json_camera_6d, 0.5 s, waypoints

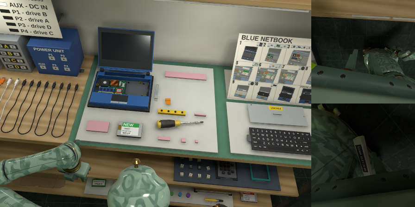R -16 762 1351, -21 76 62, 55 -44 71, 44. L -305 296 1096, -2 59 81, 96 22 -14, 29. Base. Camera 1842, 3 -60 -80
{"right": {"position": [-0.016, 0.762, 1.351], "rotation": [-0.811, -0.488, 0.324, 0.548, -0.436, 0.714], "gripper": 0.044}, "left": {"position": [-0.305, 0.296, 1.096], "rotation": [0.262, -0.778, 0.572, 0.965, 0.224, -0.137], "gripper": 0.029}, "base": [0.000, 0.000, 0.000]}

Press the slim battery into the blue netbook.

{"right": {"position": [-0.022, 0.775, 1.364], "rotation": [-0.811, -0.488, 0.322, 0.549, -0.443, 0.709], "gripper": 0.044}, "left": {"position": [-0.305, 0.296, 1.096], "rotation": [0.262, -0.778, 0.572, 0.965, 0.224, -0.137], "gripper": 0.029}, "base": [0.000, 0.000, 0.000]}
